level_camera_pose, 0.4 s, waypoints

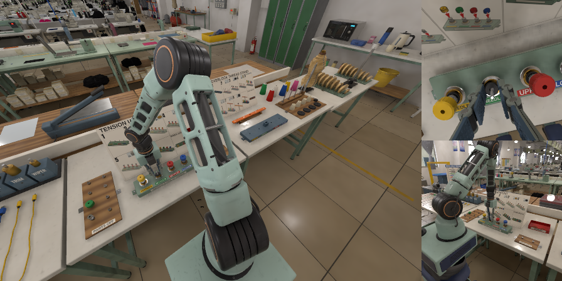R -275 655 416, -1 100 1, 83 0 56, 24. Base. Camera 725, 0 71 70, 100 0 0
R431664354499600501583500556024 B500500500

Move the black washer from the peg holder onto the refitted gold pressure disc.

R431664354499600501583500556034
